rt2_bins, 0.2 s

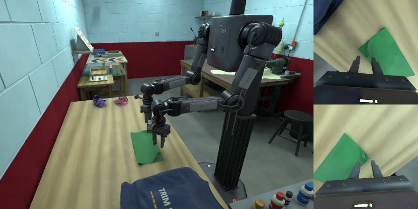R 510 -104 894, -1 0 -100, -68 -74 0, 33. L 518 153 894, 0 0 -100, 70 -72 0, 33. Base. Camera 730 857 1463, -25 -87 -42, -96 28 0

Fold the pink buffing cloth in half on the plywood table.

0 131 125 130 128 128 148 178 128 123 131 128 128 119 178 128 128 128
